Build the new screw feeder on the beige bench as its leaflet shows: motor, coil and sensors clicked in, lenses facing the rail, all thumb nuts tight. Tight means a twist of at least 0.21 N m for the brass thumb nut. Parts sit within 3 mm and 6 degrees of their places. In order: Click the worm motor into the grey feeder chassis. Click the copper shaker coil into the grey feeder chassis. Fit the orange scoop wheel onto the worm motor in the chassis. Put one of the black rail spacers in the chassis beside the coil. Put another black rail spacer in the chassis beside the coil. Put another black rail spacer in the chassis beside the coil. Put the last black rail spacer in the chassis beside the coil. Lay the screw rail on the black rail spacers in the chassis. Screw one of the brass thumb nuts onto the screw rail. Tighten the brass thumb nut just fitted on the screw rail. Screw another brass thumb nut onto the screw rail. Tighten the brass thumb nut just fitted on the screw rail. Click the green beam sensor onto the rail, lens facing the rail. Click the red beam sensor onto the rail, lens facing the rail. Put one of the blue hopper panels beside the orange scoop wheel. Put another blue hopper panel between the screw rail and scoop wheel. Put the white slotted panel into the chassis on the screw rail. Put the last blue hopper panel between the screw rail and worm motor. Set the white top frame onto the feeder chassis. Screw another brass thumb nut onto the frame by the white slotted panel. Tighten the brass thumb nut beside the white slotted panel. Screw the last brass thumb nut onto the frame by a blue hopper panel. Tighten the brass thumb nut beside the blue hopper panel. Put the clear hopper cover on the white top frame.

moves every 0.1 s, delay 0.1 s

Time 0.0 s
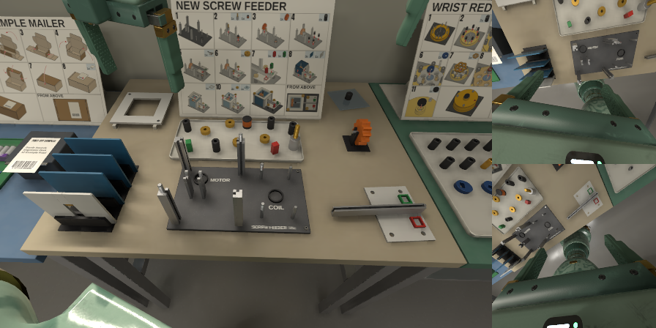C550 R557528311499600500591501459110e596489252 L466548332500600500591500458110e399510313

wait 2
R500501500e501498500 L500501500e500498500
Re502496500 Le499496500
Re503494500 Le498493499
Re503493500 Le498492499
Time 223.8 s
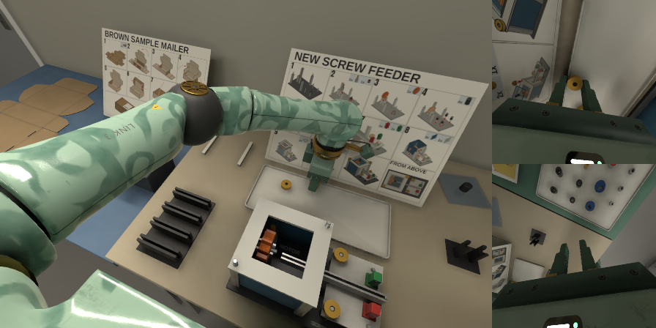C550 R638585259500600500524500403022e631537187 L549633345500600500458500409029e483558326

hold
hold
hold
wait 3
L500500499500500500510
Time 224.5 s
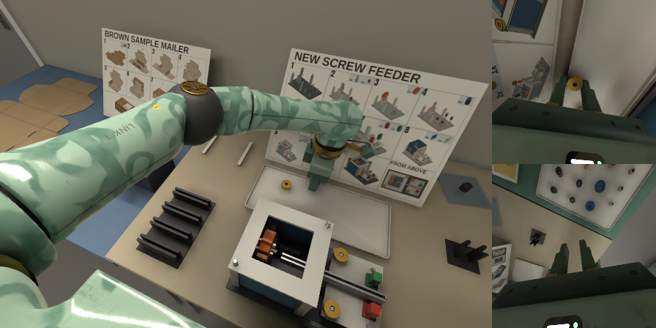C550 R638585259500600500524500403022e631537187 L549633345500600500458500409028e483558326

hold
hold
hold
L499499500
L499497499
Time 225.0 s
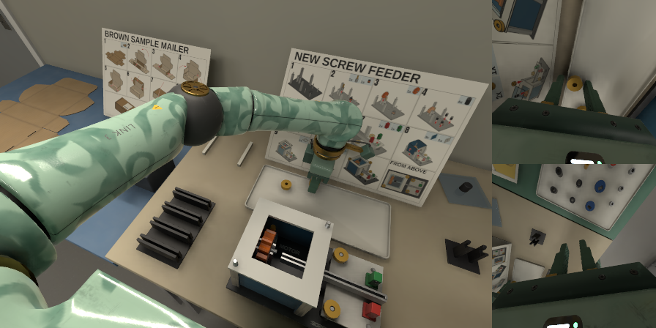C550 R638585259500600500524500403022e631537187 L550633345500600500458500409038e483558326

L499496499500500500462
hold
hold
hold
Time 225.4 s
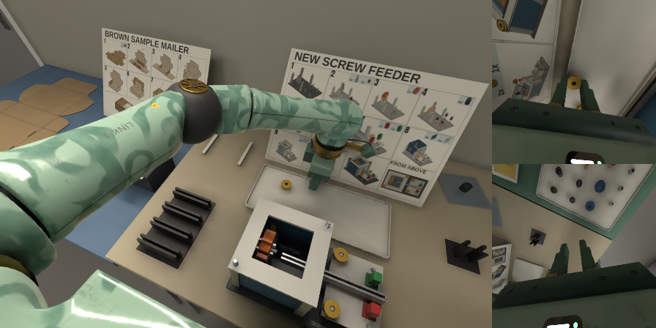C550 R638585259500600500524500403022e631537188 L549632345500600500458500409025e482557326

L500499500
hold
hold
hold
L499488498
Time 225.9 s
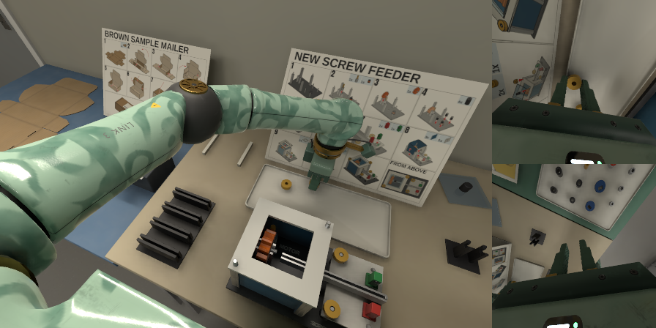C550 R638585259500600500524500403022e631537187 L549632345500600499458499409025e482557326

L499475495500498500500
L498461486500489500500
L496453475500479500500
L494451463500469500500e487456509
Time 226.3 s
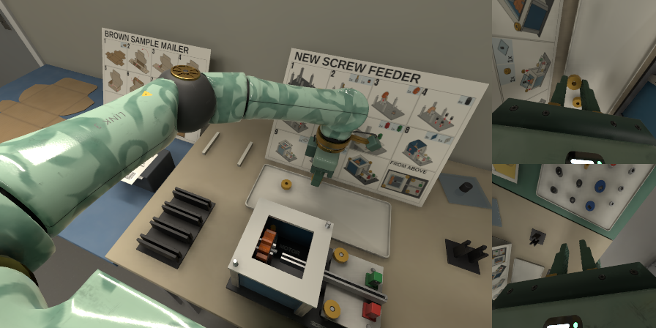C550 R638585259500600500524500403022e631537187 L549623342500600500464500407025e480551329

L492454454500462500500e490451505
L490458447499458500500e495450500
L490462444498457500500
L490467444498462500500
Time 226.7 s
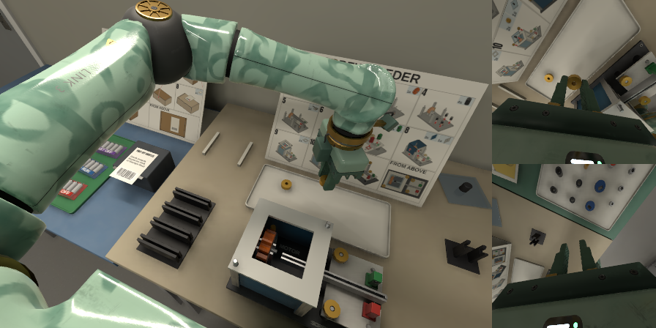C550 R638585259500600500524500403022e631537188 L544602322501600501521501402025e475527331

L490475446499469501500
L492490458499480501500
L494504473499489500500
L497507487
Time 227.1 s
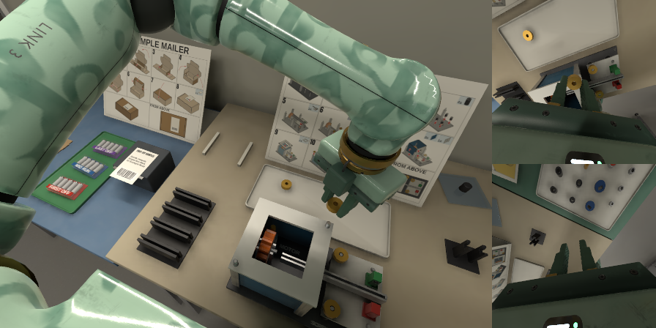C550 R638585259500600500524500403022e631537188 L540595303499600500556500417025e477517328

hold
hold
hold
L499502499500500501500
L498505500499500502500
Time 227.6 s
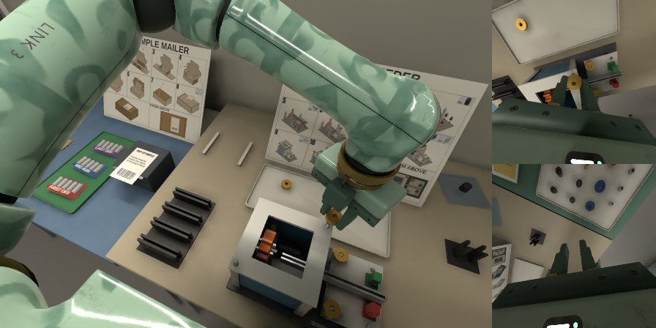C550 R638585259500600500524500403022e631537188 L540597301500600499558500418025e477517327

L498509500
L499511500
L499508499
hold
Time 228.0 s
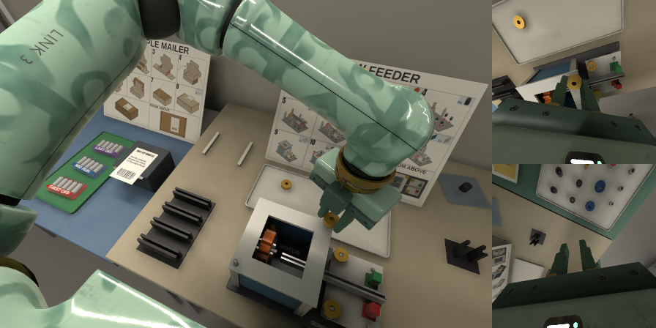C550 R638585259500600500524500403022e631537187 L539600301498600499558500418025e478520328

hold
hold
hold
L500503500
L500506500500503500500
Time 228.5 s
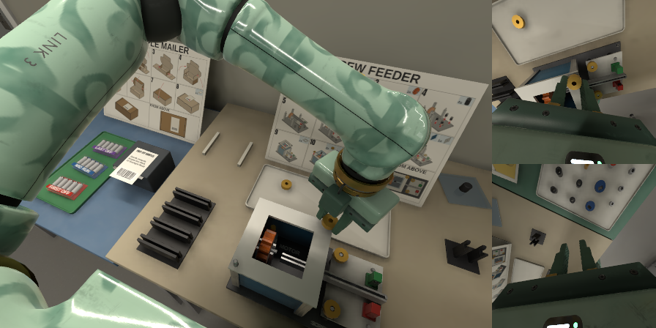C550 R638585259500600500524500403022e631537187 L539601301498600499558500418025e478520328

L500505499500522500500
L500502499499542499500
L500502499499553500500
L500502499499556500500
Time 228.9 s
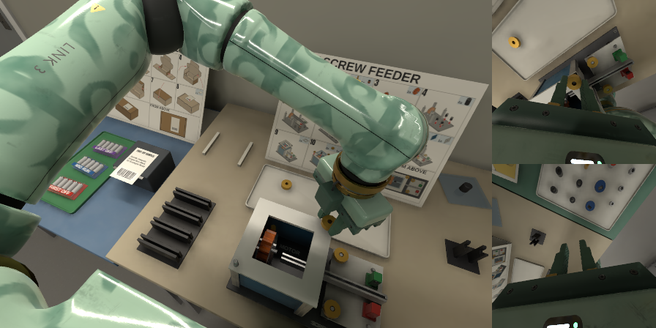C550 R638585259500600500524500403022e631537187 L539602301498600499522500403025e478524329

L500502498498556500500
L500502498498556500500
L500502498498556500500
L499502497498557500500
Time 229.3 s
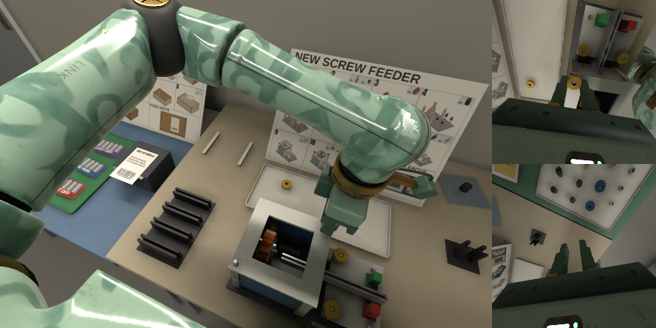C550 R638585259500600500524500403022e631537187 L539602301498600500446499416025e476532331

L499502497498556500500
L499502497498556500500
L499502497498556501500e498526501
L498502497498557501500
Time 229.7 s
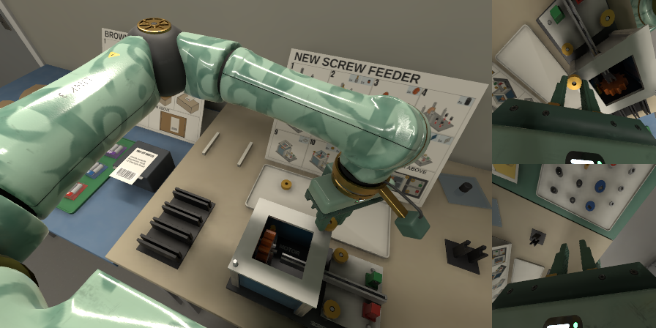C550 R638585259500600500524500403022e631537187 L540602302499600501400499490025e475542332

L498503496497557501500
L498503496497556501500
L497503496498556501500
L497503496498556501500
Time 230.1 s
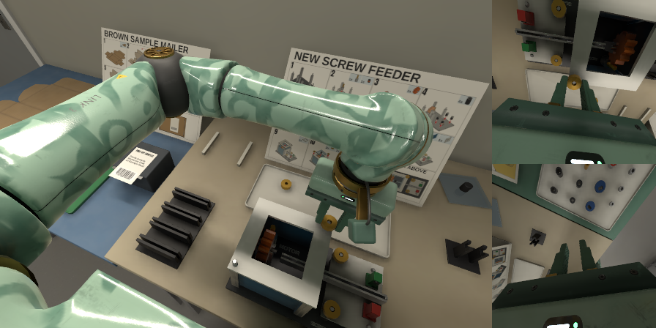C550 R638585259500600500524500403022e631537187 L540601301499600500424499565025e474550331

L497503496498556501500e500525495
L497503496498557501500
L496503497497557501500
L496503497497556501500
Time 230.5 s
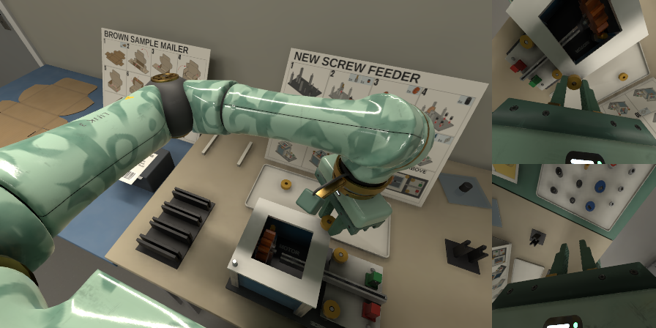C550 R638585259500600500524500403022e631537187 L540602301499600500494500600025e474559329

L496503497497556501500
L496503497498553501500e501522492
L496503497498534501500
L496503497498514501500
